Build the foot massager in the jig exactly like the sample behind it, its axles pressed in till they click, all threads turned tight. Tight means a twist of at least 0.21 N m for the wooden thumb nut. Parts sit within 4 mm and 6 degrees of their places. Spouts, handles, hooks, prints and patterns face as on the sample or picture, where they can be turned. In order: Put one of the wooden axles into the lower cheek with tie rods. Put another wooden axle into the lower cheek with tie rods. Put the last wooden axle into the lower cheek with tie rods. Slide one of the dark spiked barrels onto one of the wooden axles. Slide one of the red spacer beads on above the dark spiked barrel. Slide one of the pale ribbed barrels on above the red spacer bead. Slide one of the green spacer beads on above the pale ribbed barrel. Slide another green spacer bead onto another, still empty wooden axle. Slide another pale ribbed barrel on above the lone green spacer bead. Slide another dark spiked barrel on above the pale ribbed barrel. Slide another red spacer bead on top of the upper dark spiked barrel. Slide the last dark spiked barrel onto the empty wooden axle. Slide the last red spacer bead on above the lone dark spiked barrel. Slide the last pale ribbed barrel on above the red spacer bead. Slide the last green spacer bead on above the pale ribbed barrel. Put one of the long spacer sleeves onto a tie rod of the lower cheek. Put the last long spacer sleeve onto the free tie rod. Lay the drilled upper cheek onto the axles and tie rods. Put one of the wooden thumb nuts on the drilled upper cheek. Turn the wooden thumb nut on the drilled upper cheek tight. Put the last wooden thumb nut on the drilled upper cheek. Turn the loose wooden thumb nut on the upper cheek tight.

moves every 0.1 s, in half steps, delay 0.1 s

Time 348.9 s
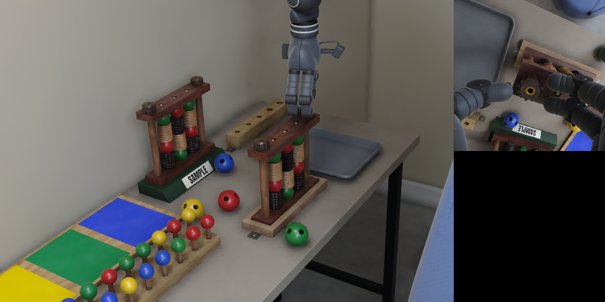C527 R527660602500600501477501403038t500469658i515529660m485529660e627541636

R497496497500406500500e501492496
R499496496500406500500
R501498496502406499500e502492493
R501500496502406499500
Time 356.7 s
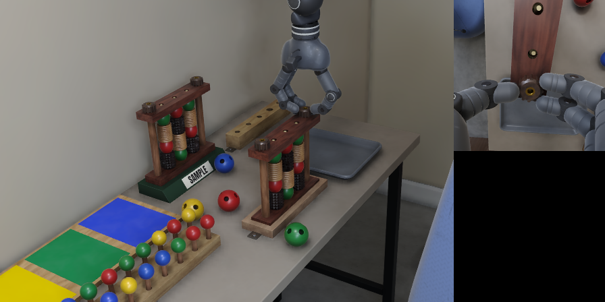C527 R528661602500600501417500555022t500476659i515521661m485520661e626551642

Rt500494500i500506500m500507500
Rt500495500i500508500m500508500
Ri500505499m500506499
Ri500502499m500503499
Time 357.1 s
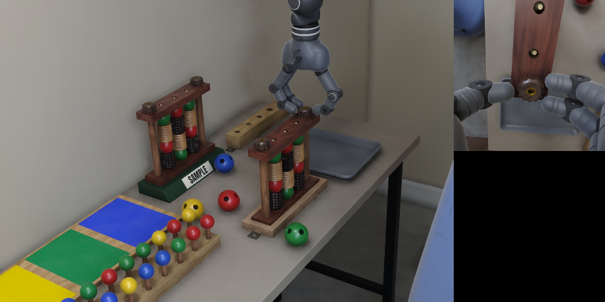C527 R528661602500600501416500555036t500470659i515529661m485528661e626551642

hold
R499496498
R499494498e505490497
R499492498500490500500e506472484
R499492496500456500500e508468481
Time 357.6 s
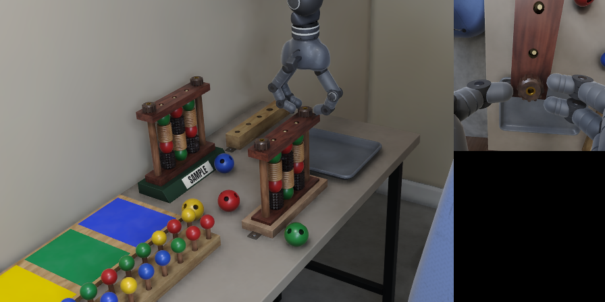C527 R528661602500600501416500555038t500469659i515529660m485529660e626549641

R499494498502426499500e505480488
R499496498502412499500
R499498498500406500500e503494495
R499498498500404500500
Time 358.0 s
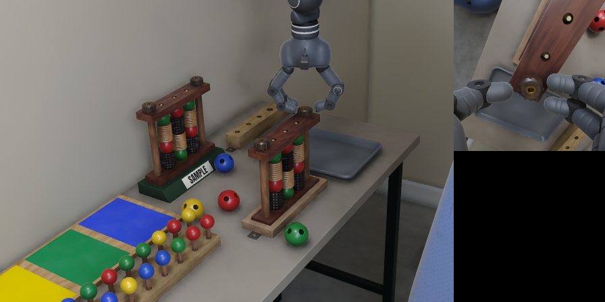C527 R528660602500600501401500511038t500469659i515529660m485529660e626544638

R499498498500404500500e503492495
R499498498502404499500
R497496497502406499500
R497496497502408499500
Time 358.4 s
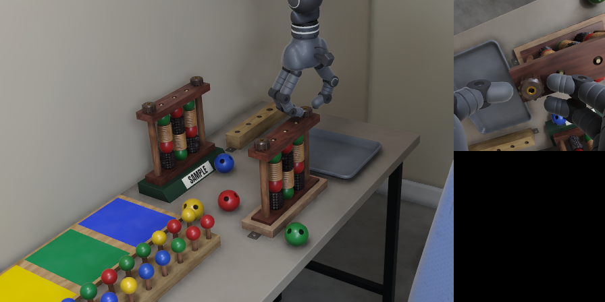C527 R528661602500600501418500442038t500469659i515529660m485529660e627542636

R499498496500408500500
R499498496500404500500
R499498496502406499500
R499496496502404499500e498490492
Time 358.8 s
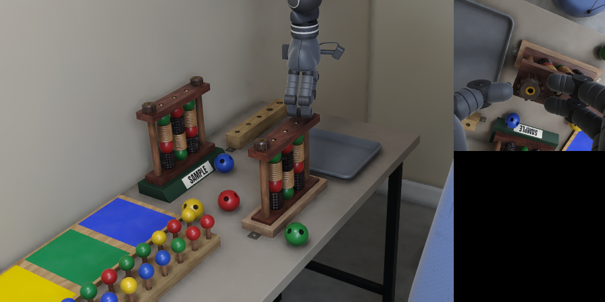C527 R527661602500600500476500403038t500469659i515529660m485529660e627541636

R499498496502404499500
R501498496502404499500e500490492
R501498496502406499500
R499496496500404500500e502490491
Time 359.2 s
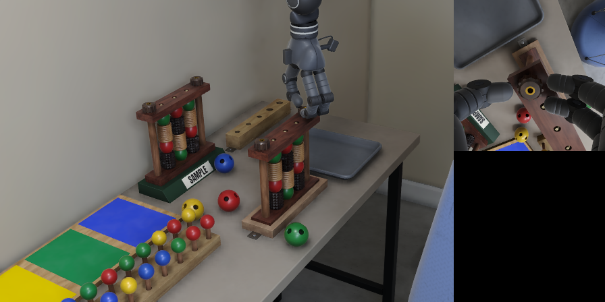C527 R527661602500600501546501411038t500469659i515529660m485529660e626539634

R499498498499404498500
R501498496502404499500e500490492
R501498496502404499500
R501498496502404499500e502490493
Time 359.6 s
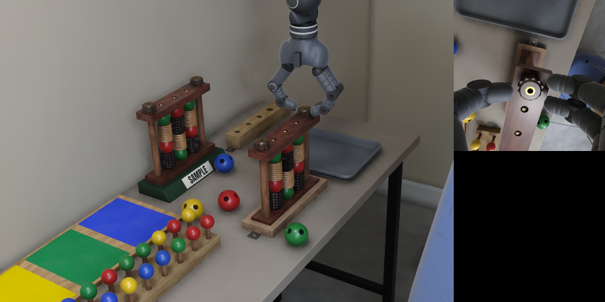C527 R527661601500600501593500464038t500469659i515529660m485529660e626536632

R501500496500404500500
R501500496500404500500e502490493
R501500498502406499500
R501498498502432499500
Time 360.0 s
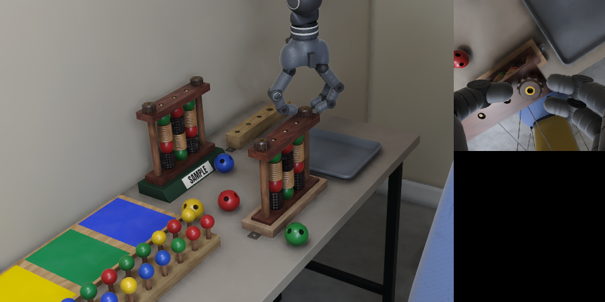C527 R527661601500600500596500527038t500469659i515529660m485529660e626533630

R499498498500472500500
R499498498
hold
Rt500503500i500498500m500499500
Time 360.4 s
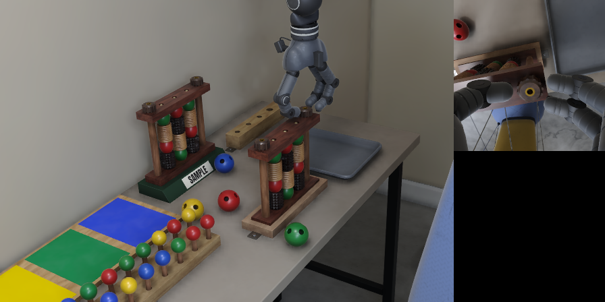C527 R527661601500600501578499562038t500469659i515529660m485529660e626532629

Rt500507500i500495500m500495500
Rt500506500
Ri500495500m500495500
Ri500495500m500495500
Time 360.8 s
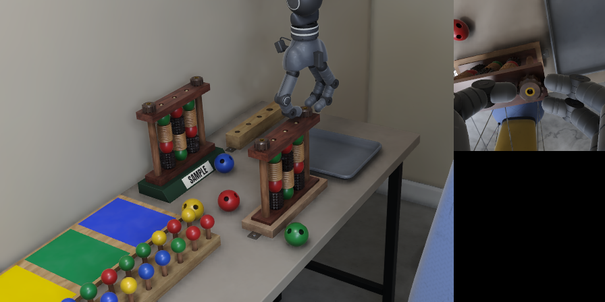C527 R527661601500600501579500562029t500475659i515526660m485526660e626532629

Rt500497500i500495500m500495500
Rt500496500i500495500m500495500
Ri500495500m500495500
Ri500501500m500495500
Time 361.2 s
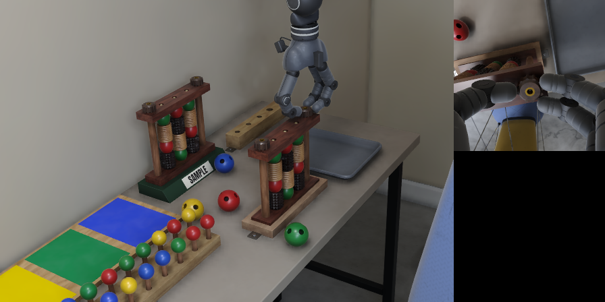C527 R527661601500600501579499562025t500473659i515521660m485520660e626532629

Rt500503499i500499499m500499499
Rt500511496i500493497m500494497
Rt500517492i500487494m500489494
Rt500518491i500484492m500485492
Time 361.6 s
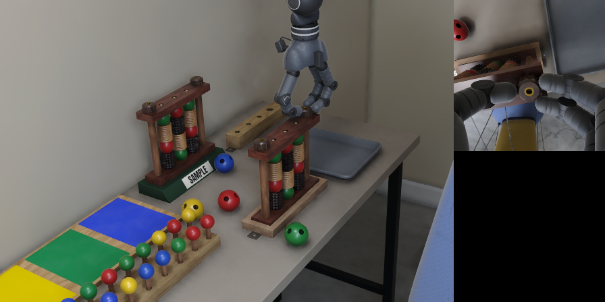C527 R528661601500600501579499562022t500475658i515520660m485519660e626532629

hold
Rt500518490i500482491m500483491
R499498496500524500500e502530524
R499498496500558500500
R499498498500580500500t500518490
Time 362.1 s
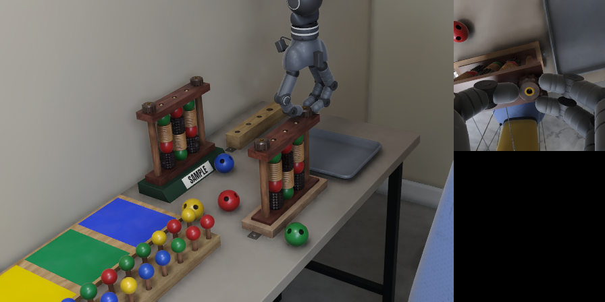C527 R527661601500600501583499556021t500476658i515520661m485519661e626534630

R501498498500584500500
R501498498500582500500
R499498498500580500500e504518514
R499498498500558500500
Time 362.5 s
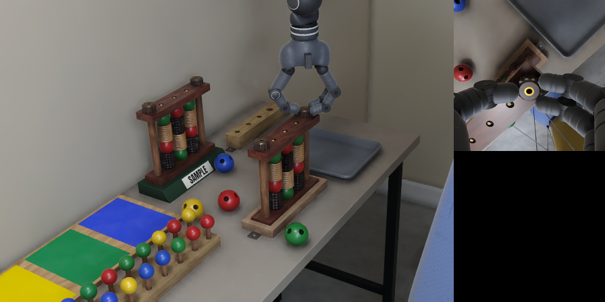C527 R527661601500600501600500499020t500476658i515520661m485518661e626539634

R501498498500524500500
hold
hold
R499498498500540500500e504508507
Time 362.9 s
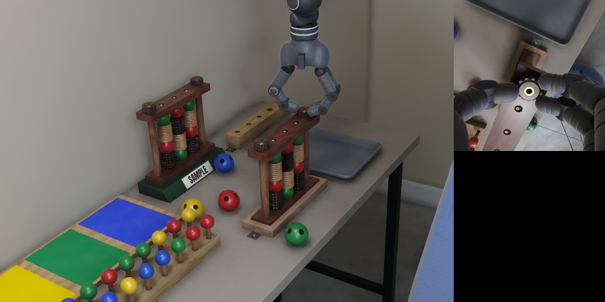C527 R527661601500600501596500473020t500476658i515520661m485518661e626540635

R499498498501576502500
R499498498500560500500e503510510
R501498498500524500500
hold
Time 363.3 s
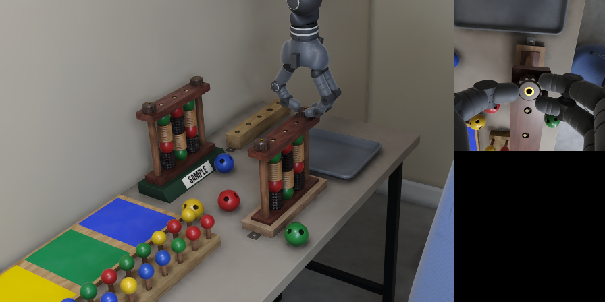C527 R527661601500600501580500440020t500476658i515520661m485518661e626541636

hold
R499498498500540500500
R499500498498576501500e503514510
R499498498498558501500
